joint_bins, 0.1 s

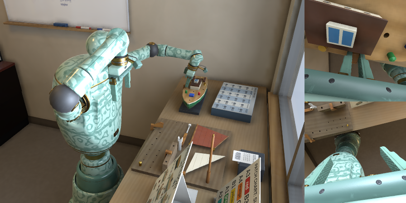R joints 149 47 -86 112 -97 144 -160, 303 -199 1279, 0 0 -100, 0 -100 0, 110. L joints 104 77 -101 78 -129 121 -41, 412 566 960, -22 0 -97, 0 -100 0, 15. Torso joints 304. Base. Camera 745 -1089 1800, -29 82 -50, 94 33 -1

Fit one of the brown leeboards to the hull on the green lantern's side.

128 128 128 128 128 128 128 255 127 128 128 128 129 126 129 1 128 128 128 128
